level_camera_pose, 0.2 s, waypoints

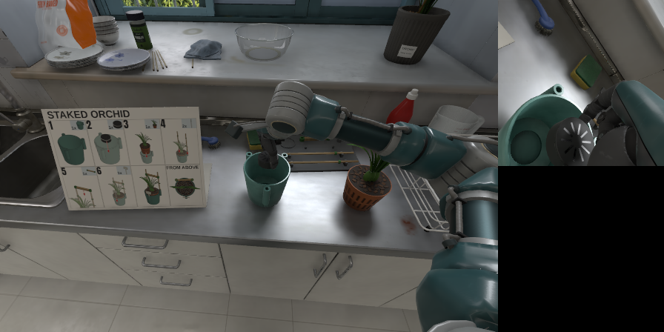R 53 407 424, 12 99 -3, -25 6 97, 34, tips 15 13 124, 15 78 125, 7 45 63, -11 43 56, -22 42 51. Base. Head -15 46. Camera 578, 0 72 69, 100 0 0
R513602356512599497475506597034t500500500i500500500m500500500r500500500l500500500 B500500500 E500500

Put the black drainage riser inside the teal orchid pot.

R513607357512599497475506597019t501509499i501492499m500499500l501499500
